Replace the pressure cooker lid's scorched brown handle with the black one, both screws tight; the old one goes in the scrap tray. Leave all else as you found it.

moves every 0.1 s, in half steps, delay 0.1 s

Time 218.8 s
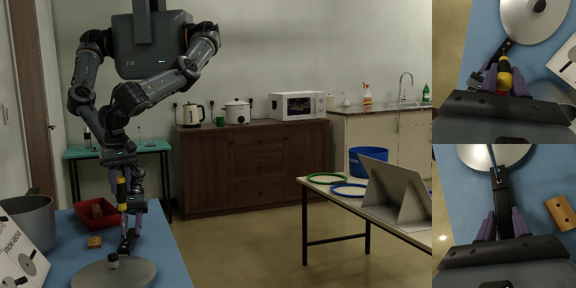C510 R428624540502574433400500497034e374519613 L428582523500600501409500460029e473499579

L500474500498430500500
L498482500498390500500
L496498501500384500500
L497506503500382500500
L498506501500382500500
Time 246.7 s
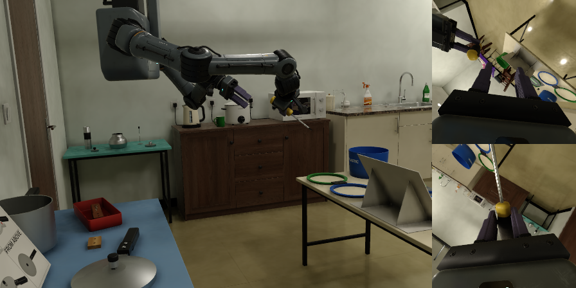C510 R570537631514551585430566472031e486492562 L533531660574560470483560578048e472529759

R560476405492532500500e499488487
R546498377492536500500e477500466
R522518374491536502500
R503530387493534502500
R491536395494532501500
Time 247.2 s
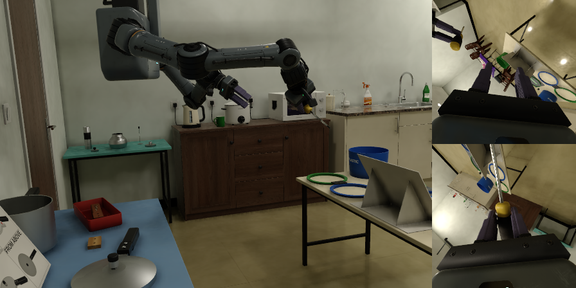C510 R582535601538558572423563490031e480492554 L533531660574560470483560578048e472529759

R483538393494532501500e430516440
R477536390493534502500e426506439
R473536384495536503500e423504442
R467534381495538503500e419496445
R460530375495542503500e418488447
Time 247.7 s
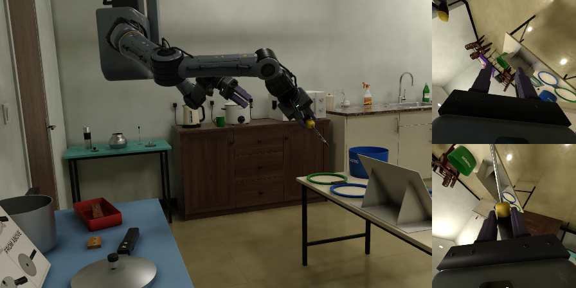C510 R577544574556563555421561510031e464494541 L533531660574560470483560578048e471529759

R453526369495544505500e417478451
R446524366495546505500e419464454
R439518360495550505500e422456458
R430512349494556507500e425448463
R415506323496564509500e429440468
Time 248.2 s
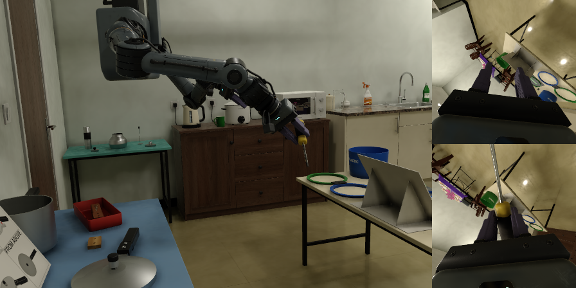C510 R563552538570568524429559540031e441487528 L533531660574560470483560578048e472529759

R393494272497580512500e430430475
R368474221496594516500e442434484
R372462238498586516500e469460492
R402468312501562513500e494492499
R430486380502538511500e503518503
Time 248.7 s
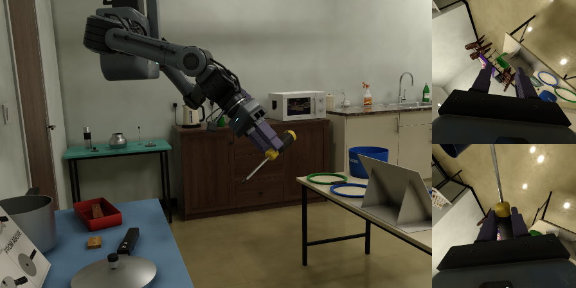C510 R532548475559576472468554578031e425471522 L533531660574560470483560578048e471529759

R449500422502524511500e511532505
R461502441502516509500e517542506
R474494455502510507500e527552509
R480488462504506509500e537550515
R489478469504504509500e550538516
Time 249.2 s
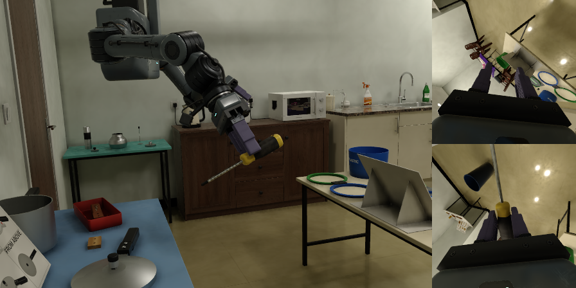C510 R518545452544581461483550585031e429479524 L533531660574560470483560578048e472529759

R496468474504504509500e556522516
R493462478504504509500e548516516
R490460483502504507500e536510511
R485468486502506507500e522510510
R482474488503506505500e516516510
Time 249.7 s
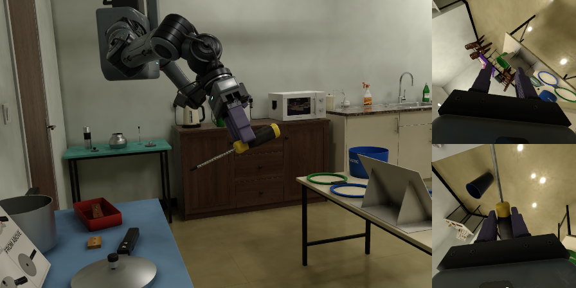C510 R515536445536585463483546587031e441486528 L533531660574560470483560578048e472529759

R482480489501506504500e514522510
R480482489501506504500e509528513
R476482488501506504500e511532515
R472482487501508504500e514538520
R464480487501510504500e515542522
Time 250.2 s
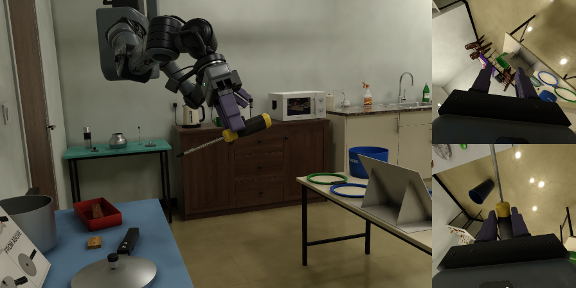C510 R509530442531588463486543589031e445492531 L533531660574560470483560578048e472529759

R458480488501510504500e515538522
R456480487501510506500e512532519
R456480487502512507500e509520514
R456480487503512505500e504512509
R452476486501514504500e498506501
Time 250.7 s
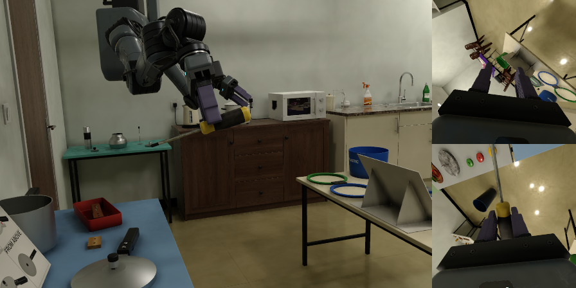C510 R498526439523590463492539592031e448500536 L533531660574560470483560578048e472529759

R448474485502516507500e493498496
R441470481502518507500e488488489
R431468479504522509500e480480483
R414474479508526510500e470476478
R405490485510526511500e465484481
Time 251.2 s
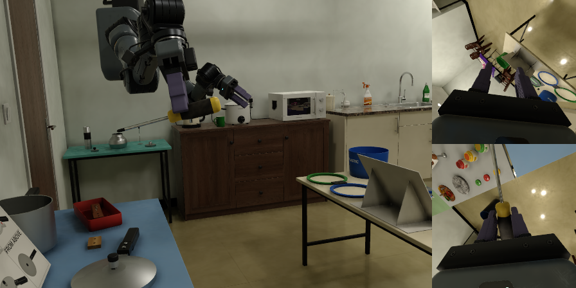C510 R479518434511593464507535593031e444498533 L533531660574560470483560578048e472529759

R413508495508520510500e467500490
R433522504506514508500
R450528511507510506500
R460528511505506505500
R468528513503504505500
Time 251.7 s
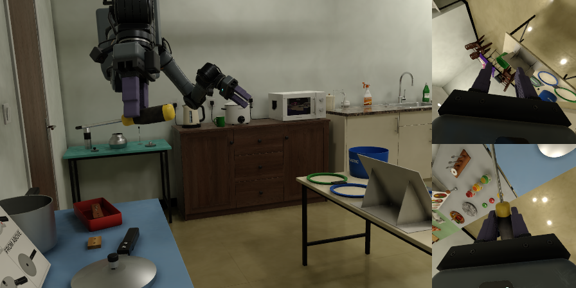C510 R461521434500595470518529594031e437499532 L533531660574560470483560578048e471529759

R474530514503504503500
R478528513503504503500
R483524512503502503500
R488522514503500503500
R491518510
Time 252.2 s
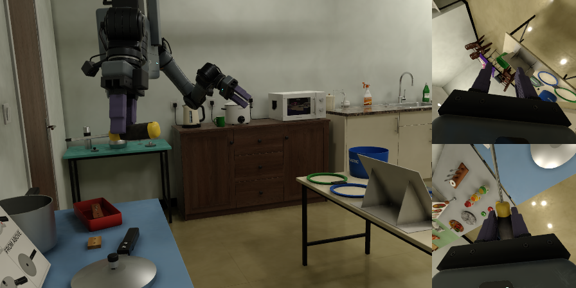C510 R454529438496596473521527594031e433506535 L533531660574560470483560578048e472529759

R494514509502502500500
R497508505502502500500
hold
hold
hold
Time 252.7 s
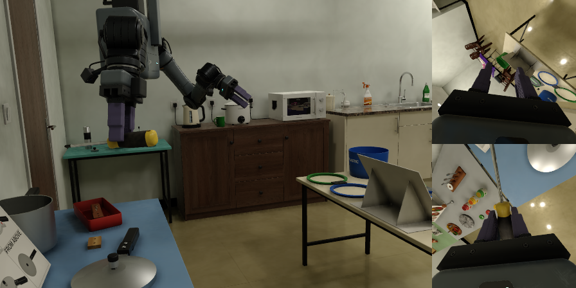C510 R452532440495597475521525594031e432508536 L533531660574560470483560578048e472529759

R500502500 L500502500
R500508500e500504498 L500508500e500506500
R500516500e500512498 L500516500e500516500
R500522500e500522498 L500522500e499526498
R500528500e500530498 L500530500e499534498
R500536500e500536500 L500536500e498540500
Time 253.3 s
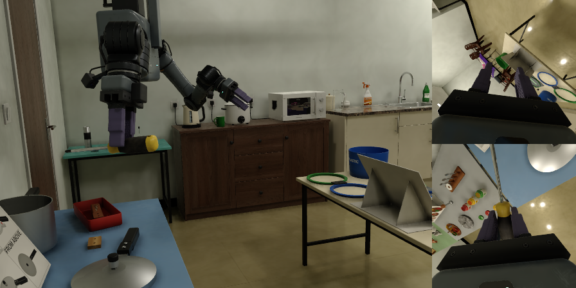C510 R452536440495597475521526594031e432511536 L533534660574560470483560578048e472532759

R500542500e500542500 L500542500e501538502
R500548500e500544502 L498550500e506534508
R500552500e500546502 L500552500e508532508
R500546500e500544500 L500544500e501540502
R500540500e500542500 L500542500e498542500
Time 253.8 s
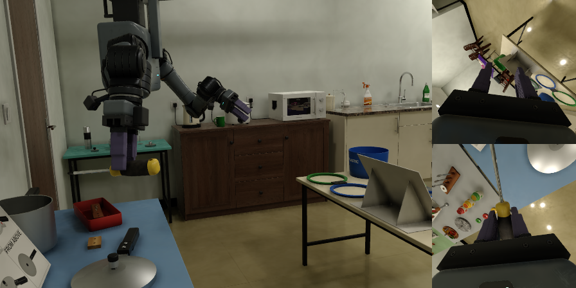C510 R453548440495597475521525594031e432522536 L533547660575560470483560578048e473542761

R498538500e500540500 L500542498e500540500
R500538500e500538500 L500538500e500540500
R500538500e500540500 L500538500e500540500
R500536500e500540500 L500540500e499542498
R500540500e500540500 L500540500e500540500
